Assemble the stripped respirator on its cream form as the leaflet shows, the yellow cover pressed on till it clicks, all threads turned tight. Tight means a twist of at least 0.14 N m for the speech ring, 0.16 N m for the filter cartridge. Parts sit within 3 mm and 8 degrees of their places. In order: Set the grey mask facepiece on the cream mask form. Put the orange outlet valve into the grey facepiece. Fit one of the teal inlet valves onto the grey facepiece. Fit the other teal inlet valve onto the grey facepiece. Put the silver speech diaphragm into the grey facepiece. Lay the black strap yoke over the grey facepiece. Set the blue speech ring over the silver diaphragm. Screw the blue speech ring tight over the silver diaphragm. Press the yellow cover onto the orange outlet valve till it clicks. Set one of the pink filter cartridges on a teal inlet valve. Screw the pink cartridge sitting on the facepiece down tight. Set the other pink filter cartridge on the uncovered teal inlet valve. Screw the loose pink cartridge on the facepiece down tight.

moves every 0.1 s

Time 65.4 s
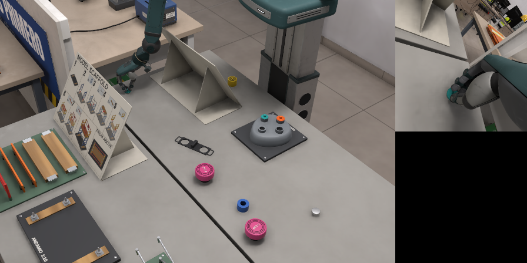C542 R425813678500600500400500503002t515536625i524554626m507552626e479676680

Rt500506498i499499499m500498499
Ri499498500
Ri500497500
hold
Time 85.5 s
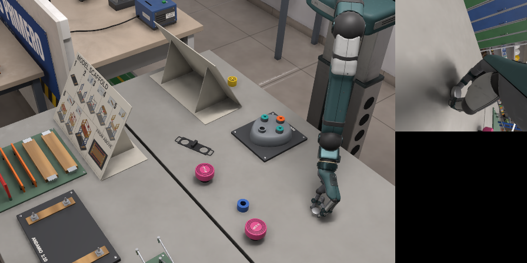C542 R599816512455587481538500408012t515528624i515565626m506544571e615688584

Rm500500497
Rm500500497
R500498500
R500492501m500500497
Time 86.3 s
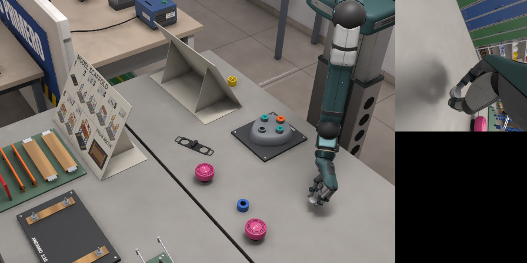C542 R597808517455587482536499407012t515528624i515565626m506544565e613678583

R479499542500507498500
R478499546500508499500
R477494547500508499500
R478489547501508499500
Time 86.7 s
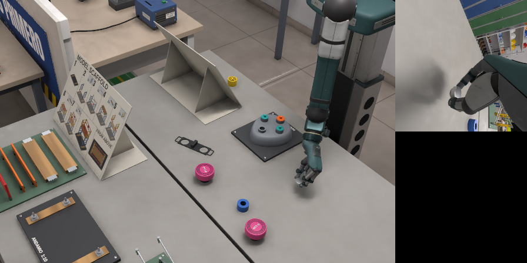C542 R587806539455588488523498403012t515528624i515565626m506545563e605672584

R478486546501508499500
R478487546500509500500
R478490547500509500500
R478492548501509500500
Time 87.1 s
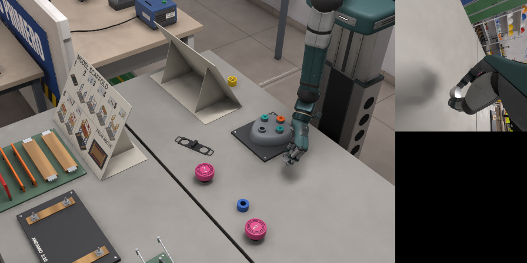C542 R578801560455589494511498401012t515528624i515565626m506545563e595665588

R478493548501509500500
R479492549500510501500
R480491549500510501500
R480488547501510502500
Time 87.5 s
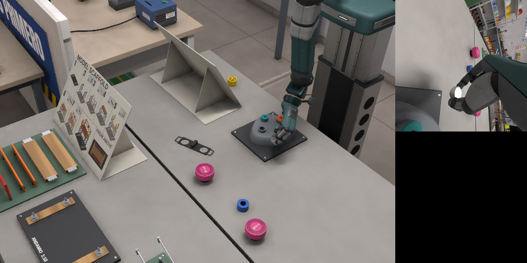C542 R570797581454589501496499400012t515528624i515565626m506545563e584662594

R481485545501509502500
R484487540501509502500
R486493535501508501500
R489503526501506501500
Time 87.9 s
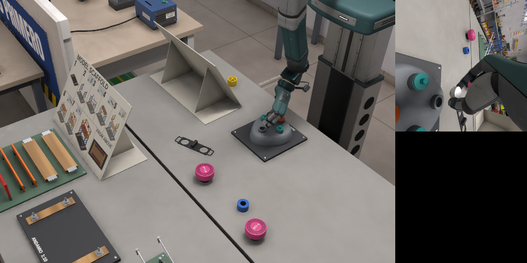C542 R564792597452588507483499401012t515528624i515565626m506545563e574660602

R493511516501504501500
R496509508
R498503502
hold
hold
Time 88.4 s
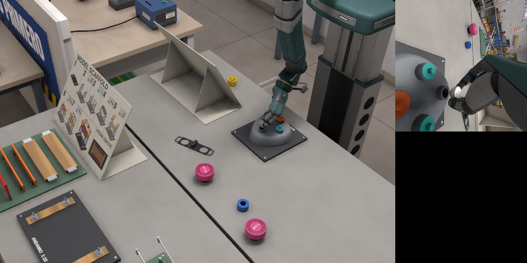C542 R562795600452587509481500402012t515528624i515565626m506545563e571663604

R500505500
R500510500499500501500
R500511500
R500510500
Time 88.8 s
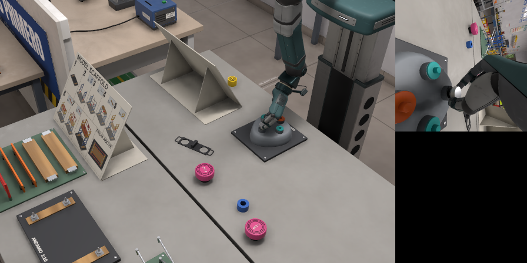C542 R562798600451587508481499402012t515528624i515565626m506545563e570668604

R500506500
R500504500
R500503500
R500502500
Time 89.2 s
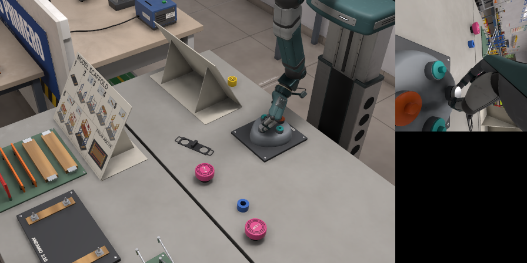C542 R562801600451587508481499402012t515528624i515565626m506545563e570670604

hold
hold
Rt500507499i501492498
Rt500502499i500497499
Rt500499500i500501500
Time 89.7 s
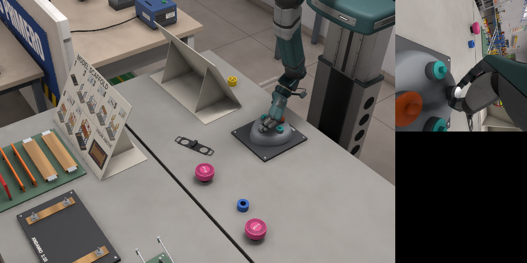C542 R562801600451587508481499402013t515527624i515565626m506545563e570670604

Rt500497500i500503500
Rt500495500i500505500
Rt500487500i500514500m500499505
Rt500490500i500511500m500498507
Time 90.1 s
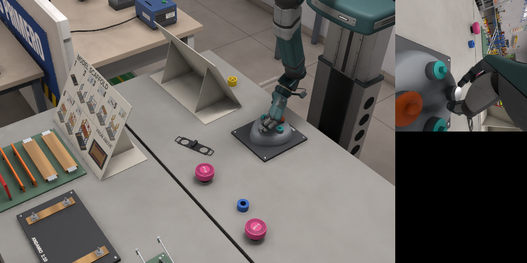C542 R562801600451587508481499402026t515519624i515575626m506544565e570670604

Rm500499509
Rt500499500i500501500m500500506
Rm500501504
hold
hold
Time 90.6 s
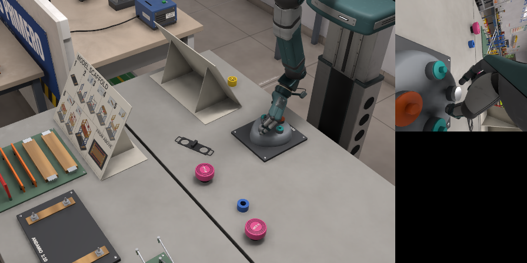C542 R562801600451587508481499402031t514515624i515578626m506544573e570670604

R500498500m500500501
R498490500
R494483499500501500500
R481488497500503500500
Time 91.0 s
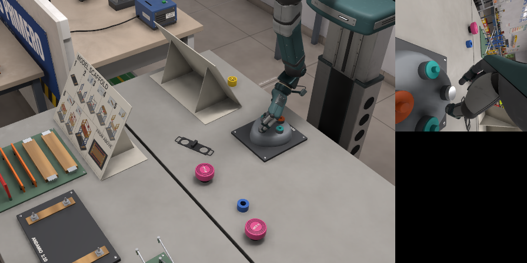C542 R562798600451587508481499402031t515515624i515578626m506544574e570666605

R467498495501505500500
R457506494501507499500
R451509494500508499500
R449506494500508499500
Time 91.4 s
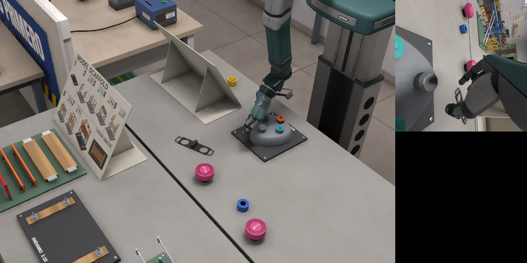C542 R544799597453587514471500404031t515515624i515578626m506544574e564663611

R448503494500508498500
R448505494500508498500
R448508494499507498500
R449506494499507498500
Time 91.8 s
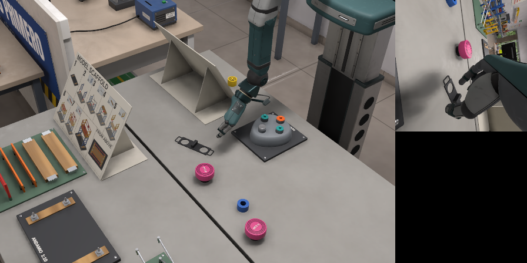C542 R521802595458589519460500408031t515515624i515578626m506544574e559665618

R450503495499507498500
R455501496499506499500
R463501497499505499500
R476508498
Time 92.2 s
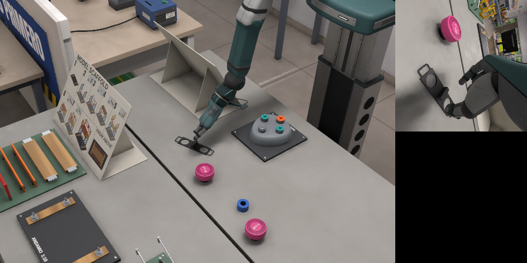C542 R501803593462590522451501413031t515515624i515578626m506544574e556670622

R488514498499501500500
R495511500
hold
hold
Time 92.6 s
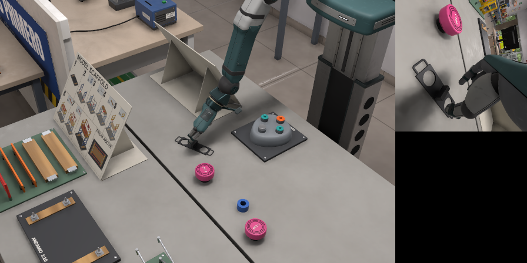C542 R498807592463590522450500413031t515515624i515578626m506544574e556675623

R501499500500500500500
R500501500
R501508499501498502500
R501515500501497504500
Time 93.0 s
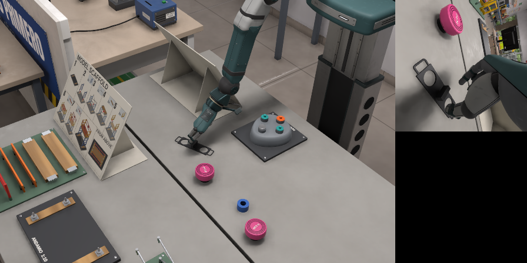C542 R498808592461590522451500413031t515515624i515578626m506544574e556677623

R501517500501498503500
R500514500
R501508500
R501503500500500500500
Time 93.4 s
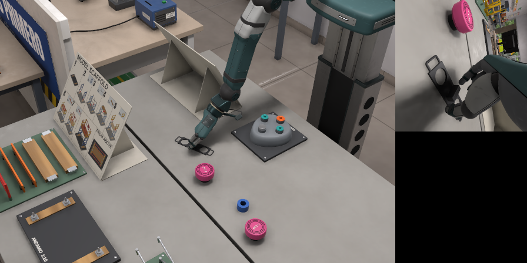C542 R498814592459588522453500412031t515515624i515578626m506544574e557683624

hold
hold
Rt500505500i500494500
hold
Ri500494500
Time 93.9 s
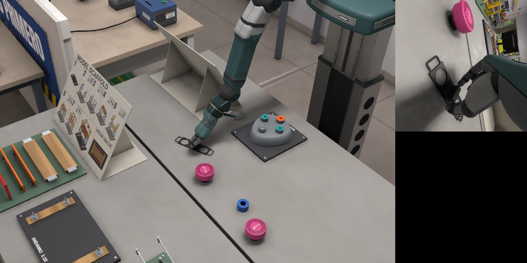C542 R498814592459588522453500412025t515519624i515573626m506544574e557683624

Rt500504500i500494500
Rt500504500i500493500
Rt500504500i500493500
Rt500504500
Rt501503499i501495498
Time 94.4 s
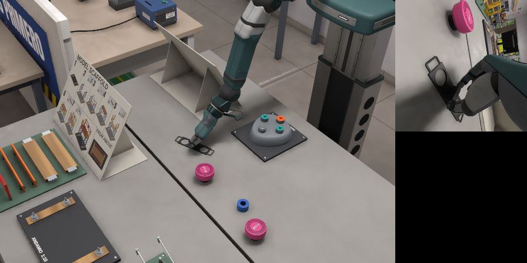C542 R498814592459588522453500412019t515522625i515568626m506544574e557683624

Rt501505499i501494498m500500497
hold
Rt500508499i500494499m500500497
Rm500500497
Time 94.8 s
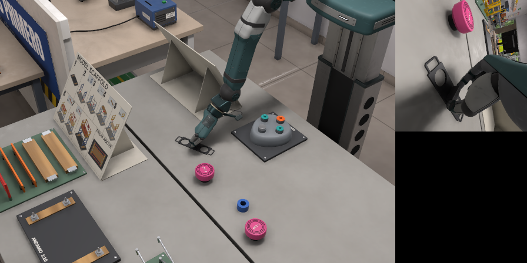C542 R498814592459588522453500412019t515522624i515567625m507544571e557683624

hold
Rt500506499i501493499m500500497
hold
R500500500499502498500
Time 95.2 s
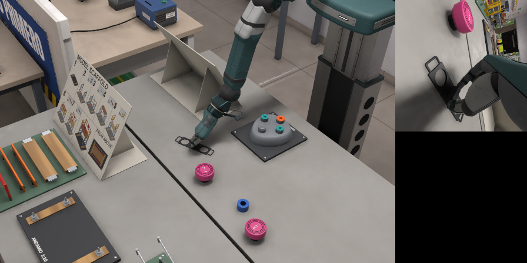C542 R498814592459588522453500412018t515522624i515567626m507544568e557683624

R499499500496507494500t501506499m500500498
R498499500494511491500
R497499500494512490500
R498499501494513491500
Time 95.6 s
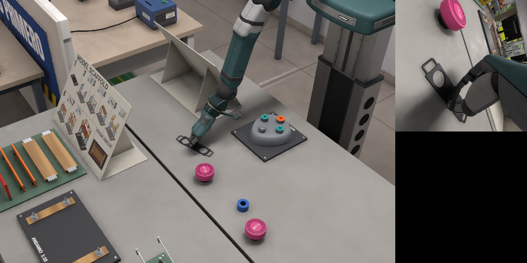C542 R498814592470593520443500418018t515522624i515567626m507544566e556682624

R498499501493513491500
R498499501493513492500
R498500501493513493500
R499500501492514493500
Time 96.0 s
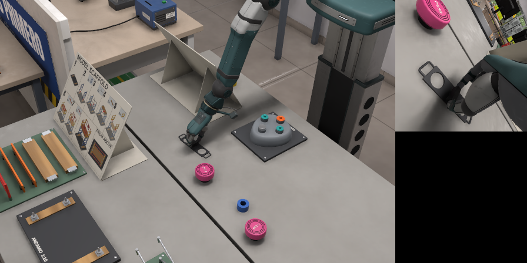C542 R498814592486598515428500431018t515522624i515567626m507544566e556682625

R499500501492514494500
R499500502492513495500
R499500502492514495500
R499500502492514495500
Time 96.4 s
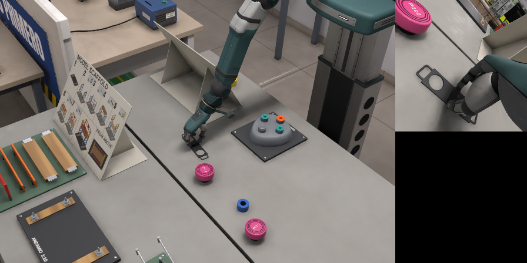C542 R498814593498600502413500450018t515522624i515567626m507544566e555682627

R499500502492513496500
R499500501494510497500
hold
R500500500499501500500
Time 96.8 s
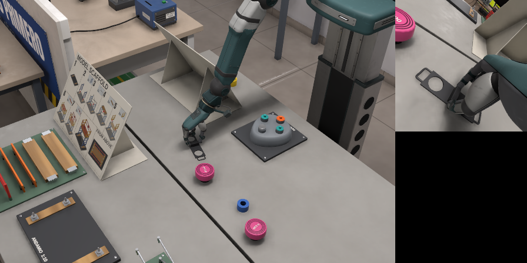C542 R497814593503600494407500463018t515522624i515567626m507544566e555682627

hold
hold
Rt500510498i501490497
R501498500t501512498i502488497m500501498
R501491500i502488497
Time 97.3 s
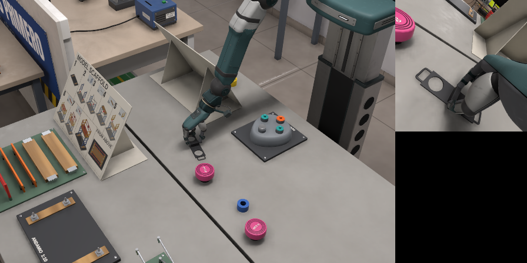C542 R498814593502600493407500463018t515522624i515566626m507544566e555682627

R504484500t501513497m500501498
R514479501500499500500t501512498m500500498
R526479504501498500500
R538484506501496500500
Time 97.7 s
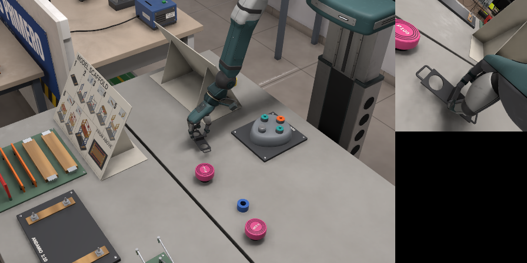C542 R504806594502600493408500461018t515523624i515567626m507545563e554671626

R548489507501496500500
R551485508500496500500
R549479508500496500500
R549478508500495500500
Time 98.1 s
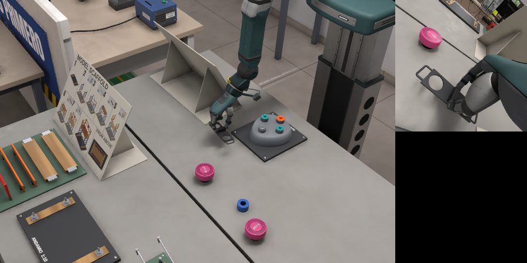C542 R525798598502600494410499456018t515523625i515567626m507545563e557659622

R551480507500495499500
R552483508500495499500
R552485509500495499500
R552487510500495499500
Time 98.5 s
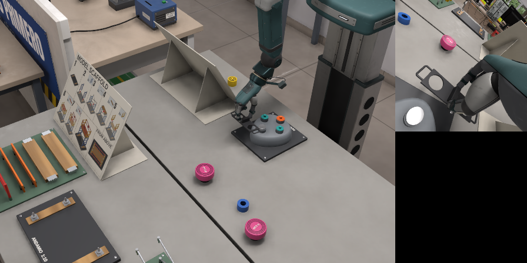C542 R547790602502600494414499449018t515523625i515567626m507545563e562650618

R551489511500494499500
R547494510500494499500
R540500509500495499500
R527510506500497499500
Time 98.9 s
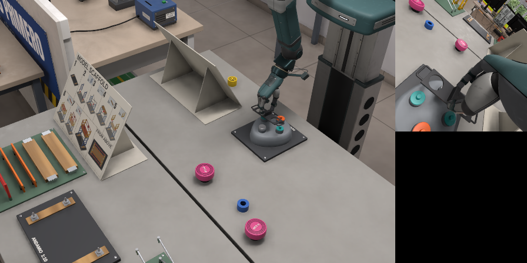C542 R567787607503600494418500442018t515523625i515567626m507545563e566651612

R516516503
R507512501500499499500
hold
hold
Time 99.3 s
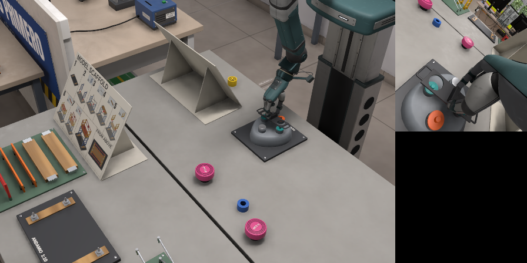C542 R571792608504600494419500441018t515523625i515567626m507545563e566657610

hold
R500504500501499500500
R499509500502498500500
R499512500
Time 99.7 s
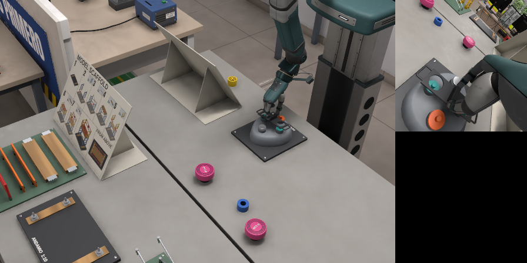C542 R571793608505600495420501440018t515523625i515567626m507545563e566658610

R500512501
R500510500
R500508500
R500506500
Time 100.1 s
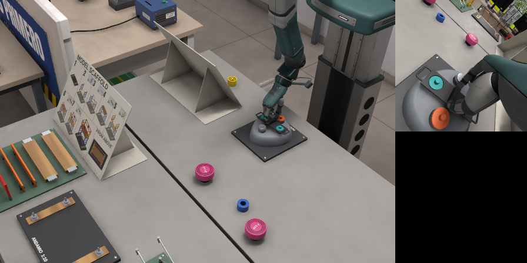C542 R571798608505600496420501440018t515523625i515567626m507545563e566663609

R501504500
R501502499500499500500
R500502499
hold
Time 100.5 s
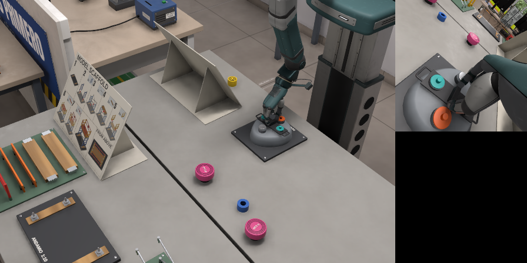C542 R571799607505600497421501439018t515523625i515567626m507545563e566664609

R500500500
hold
hold
Rt501506499i501494499
